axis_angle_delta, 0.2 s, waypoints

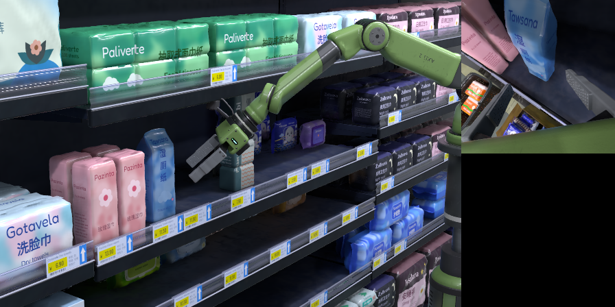R 435 559 122, 56 49 -67, 68 -73 4, 104. Camera -641 1851 572, 58 -78 -24, -80 -60 1

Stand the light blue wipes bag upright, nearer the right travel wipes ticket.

position: 0.5 0.3 0.1; rotation: 0.77 0.46 -0.43 2.0
